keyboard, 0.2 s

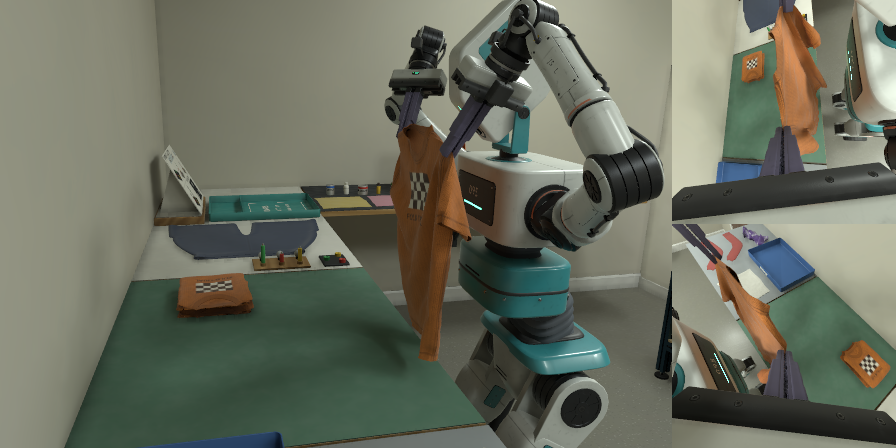R 160 126 1338, -27 85 -46, -85 1 53, 3. L 212 125 1048, -41 85 34, 90 31 31, 3. Base. Camera 1416, 0 25 97, 100 -1 0

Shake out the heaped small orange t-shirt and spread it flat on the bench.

R> x3 L> z2
